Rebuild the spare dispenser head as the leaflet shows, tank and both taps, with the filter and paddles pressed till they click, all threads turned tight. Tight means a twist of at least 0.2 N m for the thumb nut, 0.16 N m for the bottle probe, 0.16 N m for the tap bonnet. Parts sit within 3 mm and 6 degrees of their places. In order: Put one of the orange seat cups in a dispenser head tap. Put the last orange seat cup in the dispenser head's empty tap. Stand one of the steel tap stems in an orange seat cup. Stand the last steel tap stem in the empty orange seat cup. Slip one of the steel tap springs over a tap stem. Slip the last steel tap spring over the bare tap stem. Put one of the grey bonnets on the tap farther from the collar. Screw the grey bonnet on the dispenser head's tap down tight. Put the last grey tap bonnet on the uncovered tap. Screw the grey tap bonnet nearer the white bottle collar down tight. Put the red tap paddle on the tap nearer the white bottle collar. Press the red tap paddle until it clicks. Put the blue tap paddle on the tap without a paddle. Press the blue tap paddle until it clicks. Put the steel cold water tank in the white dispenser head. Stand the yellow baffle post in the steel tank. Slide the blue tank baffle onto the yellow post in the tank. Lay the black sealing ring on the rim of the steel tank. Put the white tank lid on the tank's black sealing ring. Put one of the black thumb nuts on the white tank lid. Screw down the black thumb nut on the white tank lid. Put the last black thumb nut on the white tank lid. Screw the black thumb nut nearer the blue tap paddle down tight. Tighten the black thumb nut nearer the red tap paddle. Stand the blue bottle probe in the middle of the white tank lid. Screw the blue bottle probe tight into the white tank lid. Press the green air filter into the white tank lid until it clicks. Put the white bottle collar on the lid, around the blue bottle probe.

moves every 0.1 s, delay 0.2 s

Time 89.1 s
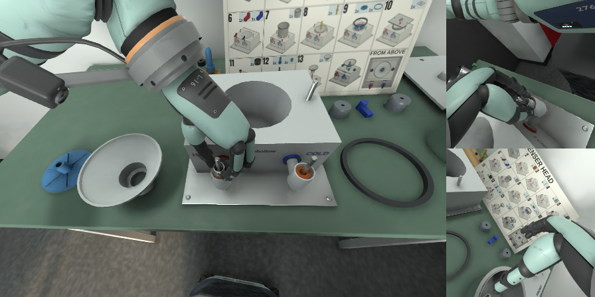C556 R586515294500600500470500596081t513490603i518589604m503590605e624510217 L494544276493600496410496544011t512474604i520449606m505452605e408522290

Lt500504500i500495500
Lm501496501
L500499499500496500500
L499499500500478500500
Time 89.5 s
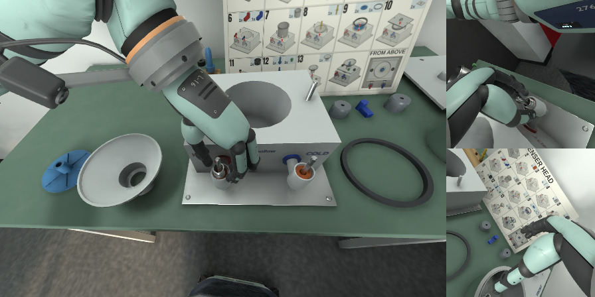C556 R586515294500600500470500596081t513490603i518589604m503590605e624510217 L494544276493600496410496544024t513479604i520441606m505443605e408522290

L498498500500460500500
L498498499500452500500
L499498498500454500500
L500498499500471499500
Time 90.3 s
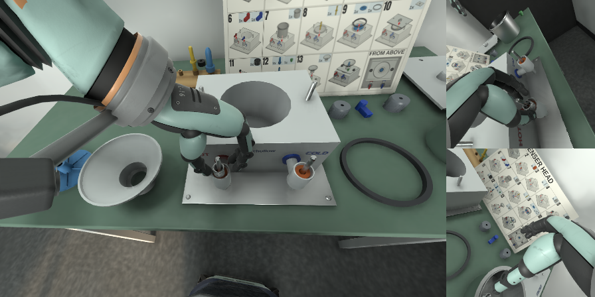C555 R586515294500600500470500596081t513490603i518589604m503590605e623510217 L494545277498600491405496469025t513479604i520441606m506442606e400512282

L499496498
L499488498
L499478500t500502501i500498500m500498500
L496471506501503500500t500502501
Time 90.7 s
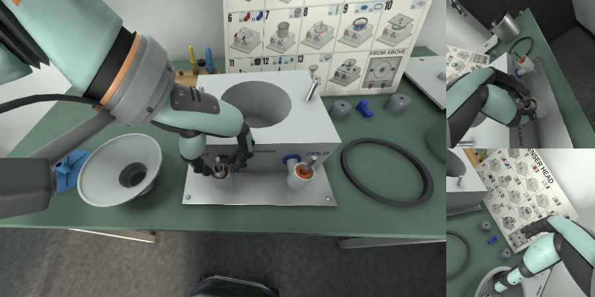C556 R586515294500600500470500596081t513490603i518589604m503590605e624510217 L494543276498600492405496469025t513479604i520441606m506442606e400511281

L493469514501506500500t500502500i500499500
L487476528501509500500
L481485540502512499500
L478493546502512499500
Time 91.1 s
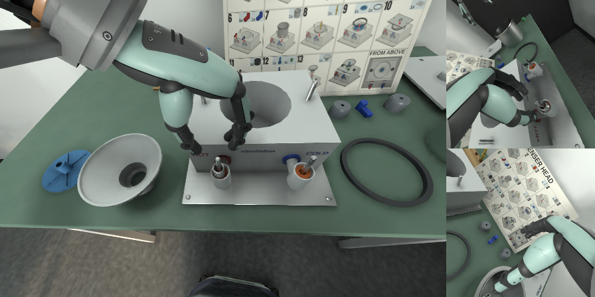C555 R586515294500600500470500596081t513490603i518589604m503590605e623510217 L492532281498600493403496475028t513481605i520440606m506440606e400509280

L478497547502510499500
L478500546502509500500
L478502546502509500500
L479505546502509500500
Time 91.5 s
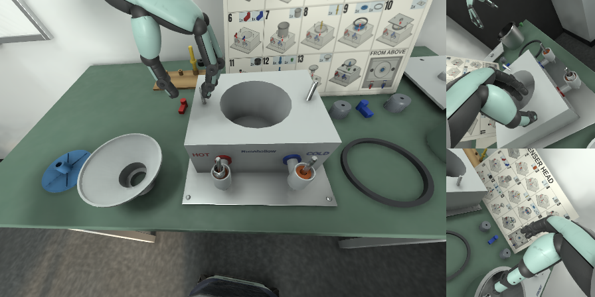C556 R586515294500600500470500596081t513490603i518589604m503590605e624510217 L483529302499600495400498492029t513482604i520440606m506440606e398516282

L479509546502509500500
L479513545502509500500
L481517543502510499500e516510512
L484523537502511499500
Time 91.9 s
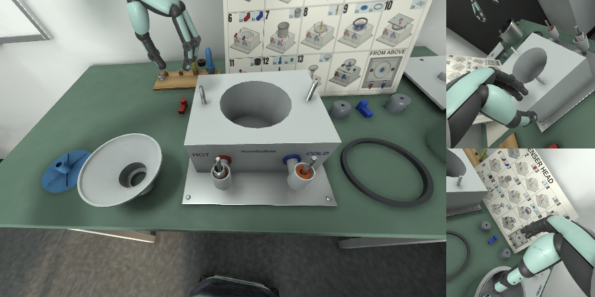C556 R586515294500600500470500596081t513490603i518589604m503590605e624510217 L474532323499600497400499507029t513482604i520440606m506440606e402521286

L487526528503510500500
L491524517502507500500
L496519507501504500500
L499511501
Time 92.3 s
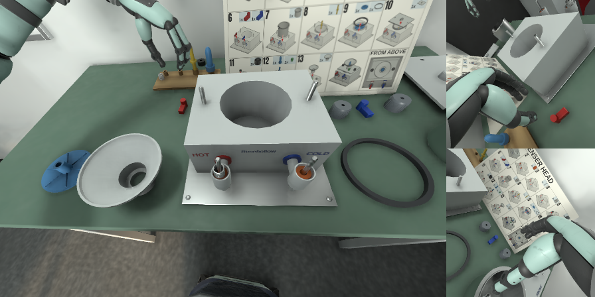C556 R586515294500600500470500596081t513490603i518589604m503590605e624510217 L467543337501600499402501522029t512482604i520440606m506440606e407526290

L499502499501500501500
hold
hold
L500499499 B501501500
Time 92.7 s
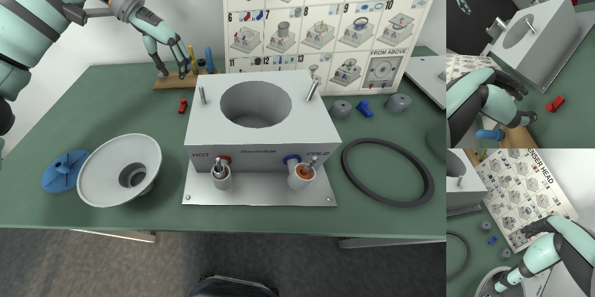C556 R586515294500600500470500596081t513490603i518589604m503590605e624510217 L466547339500600500403500525029t513482604i520440606m506440606e407528290

B506506500
B516516500
B526527500
B534534500
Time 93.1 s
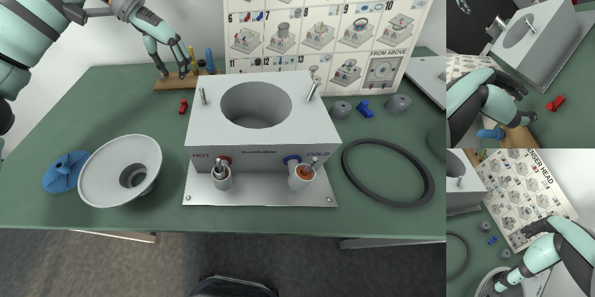C555 R586515294500600501470499596081t513490603i518589604m503590605e621510220 L466547339500600500403500525029t513482604i520440606m506440606e405528293

B537537500
B536536500
B531532500
B523523501
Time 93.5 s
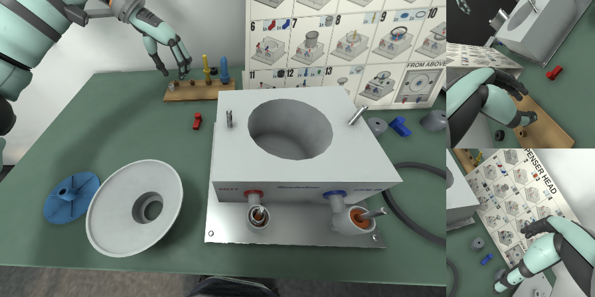C556 R586515294500600500470500596081t513490603i518589604m503590605e624510216 L467547339500600499403500524029t513482604i520440606m506440606e408527289

B513512501
hold
hold
hold
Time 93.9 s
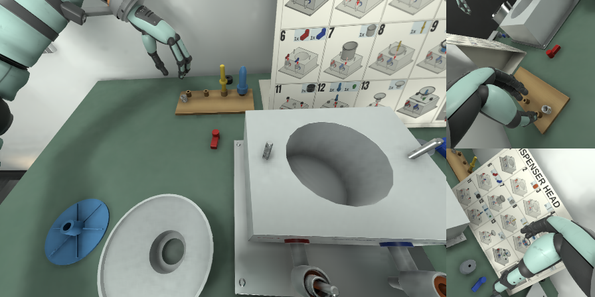C556 R586514293501600500470500596081t513490603i518589604m503590605e625510215 L467547338500600500403501524029t512482604i520440606m506440606e408527289

hold
hold
hold
hold
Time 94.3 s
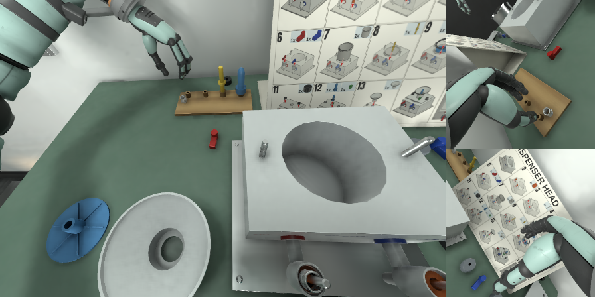C556 R586515294500600500470500596081t513490603i518589604m503590605e624510217 L466547339500600500403500524029t513482604i520440606m506440606e407528290

R500498498 L500500498
L502510497
L504520497
L502527498
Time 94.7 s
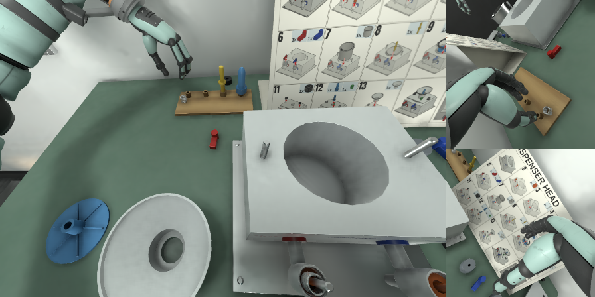C556 R586515294500600500470500596081t513490603i518589604m503590605e624510217 L467549339500600500403500524029t512482604i520440606m506440606e406529290

L500529498
L499524498
L499516499
L500508499
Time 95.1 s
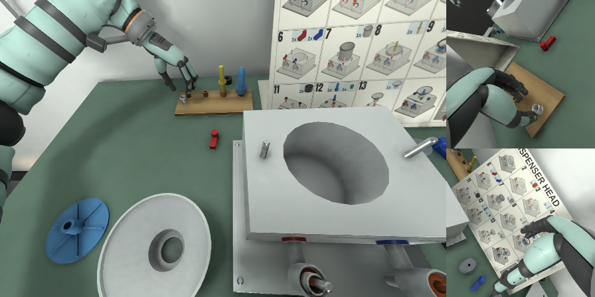C556 R586515294500600500470500596081t513490603i518589604m503590605e624510217 L468560338500600500403500524029t513482604i520440606m506440606e404536290

hold
hold
Lt500497500i500504500m500504500
Lt500494500i500506500m500506500
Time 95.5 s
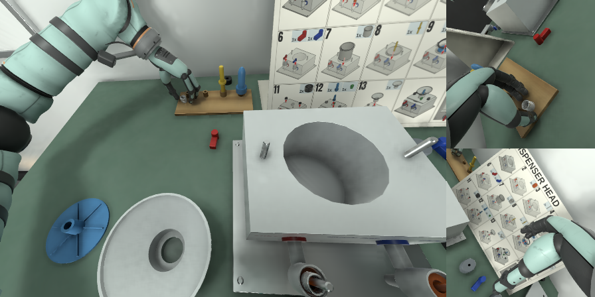C556 R586515294500600500470500596081t513490603i518589604m503590605e624510217 L468564338500600500403500524029t513482604i520440606m506440606e404537290

Li500506500
Lt500495500i500507500m500506500
Lt500496500i500506500m500506500
Lt500496500i500507500m500506500
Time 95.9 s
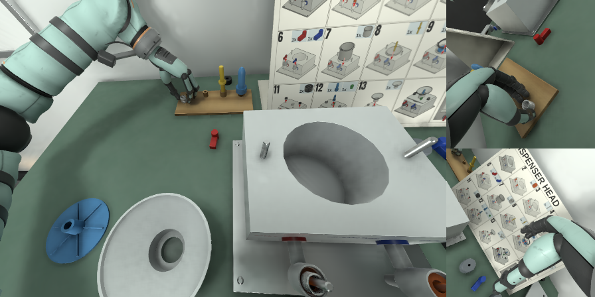C556 R586515294500600500470500596081t513490603i518589604m503590605e624510217 L468564338500600500403500524017t513476604i520447606m506446606e404537290

Lt500496500i500507499m500506499
Li500507499m500506499
Lt500497499i499502499m500502499
Lt501492498i499502499m500502499
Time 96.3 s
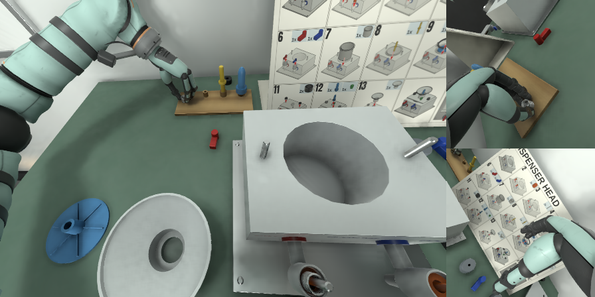C556 R586515294500600500470500596081t513490603i518589604m503590605e624510217 L468564338500600500403500524009t513474605i521453606m506452606e404537290

Lt501488496i498503498m499503498
hold
Li499506498m499505498
Li499507498
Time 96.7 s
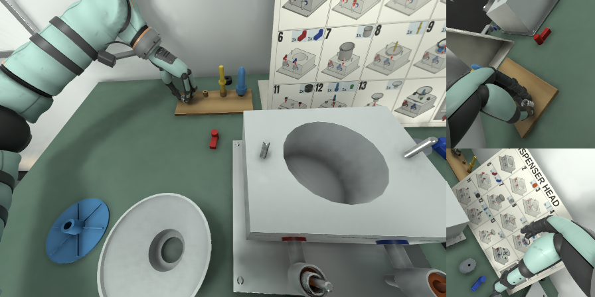C556 R586515294500600500470500596081t513490603i518589604m503590605e624510217 L468564338500600500403500524007t513472604i520452605m505452606e404537290

Lm500506498
hold
hold
L500488498
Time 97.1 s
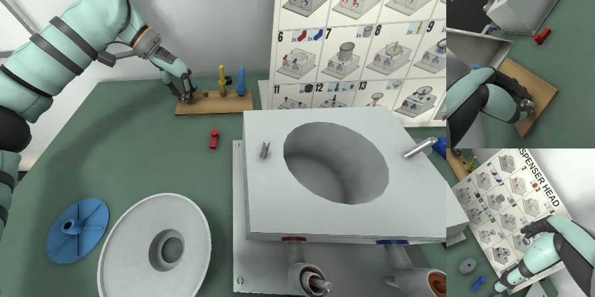C556 R586515294500600500470500596081t513490603i518589604m503590605e624510217 L468564338500600500403500524007t513472604i521453606m505453606e404537290

L501476498
L505466495
L511460490
L520459485
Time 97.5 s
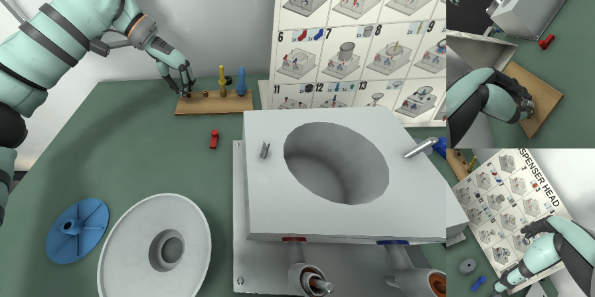C556 R586515294500600500470500596081t513490603i518589604m503590605e624510217 L469555337500600500403500524007t513472604i521453606m505453606e406533290

L528462480
L533467476
L536472474
L538476472e520484504
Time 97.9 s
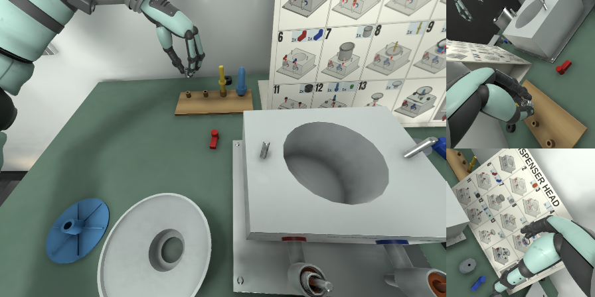C556 R586515294500600500470500596081t513490603i518589604m503590605e624510217 L480539330500600500403500524007t513472604i521453606m505453606e411524291

L539480471
L540483471
L541486471
L541488470
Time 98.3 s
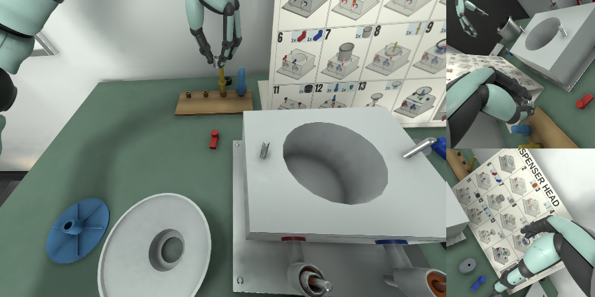C556 R586515294500600500470500596081t513490603i518589604m503590605e624510217 L498530318499600500403499524007t513472604i521453606m505453606e420518293

L540490470
L538492472
L534494475
L526497480
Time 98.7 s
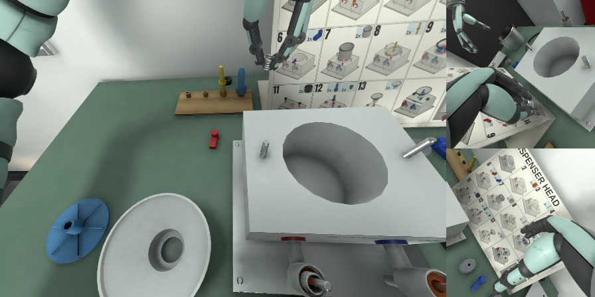C556 R586515294500600500470500596081t513490603i518589604m503590605e623510217 L518526304499600500403499524007t513472604i521453606m505453606e432513294

L518498486
L508498492
hold
hold
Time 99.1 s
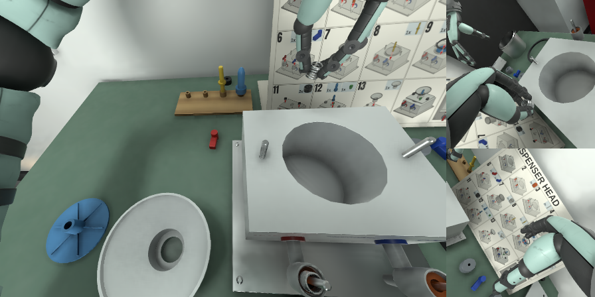C556 R586515294500600500470500596081t513490603i518589604m503590605e623510217 L525526299500600500403500524007t513472604i521453606m505453606e438512294

hold
hold
hold
B497499500
B489495500
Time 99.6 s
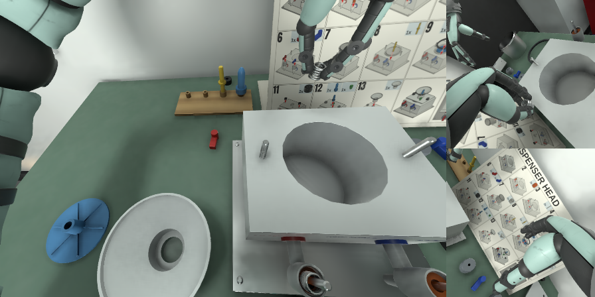C556 R586515294500600500470500596081t513490603i518589604m503590605e623510217 L525526299500600500403500524007t513472604i521453606m505453606e438512294

B477488500
B466483500
L502496494 B457478500
B450475500
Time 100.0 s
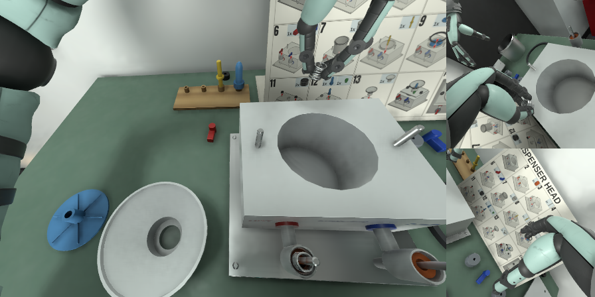C556 R586515293500600500470500595081t513490603i518589604m503590605e624510215 L525526298500600500403500524007t513472604i521453606m505453606e439511292

B447474501
B447474500
B449474500
B454477500
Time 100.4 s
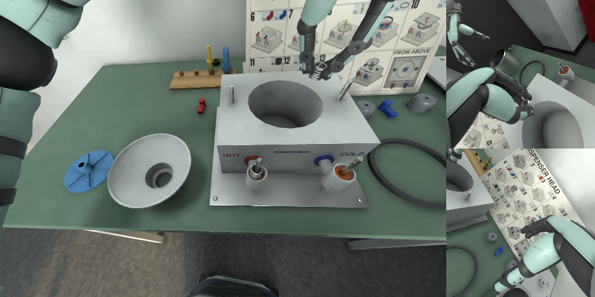C555 R586515294500600500470500596081t513490603i518589604m503590605e623510217 L525526299500600500403500524007t513472604i521453606m505453606e438512294

B462481500
B473486500
B485492500
hold
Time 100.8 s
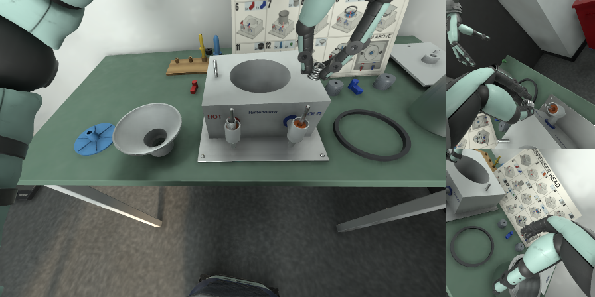C555 R586515294500600501470499596081t513490603i518589604m503590605e623510219 L525526300500600500403500524007t513472604i521453606m505453606e438512295

hold
hold
hold
hold
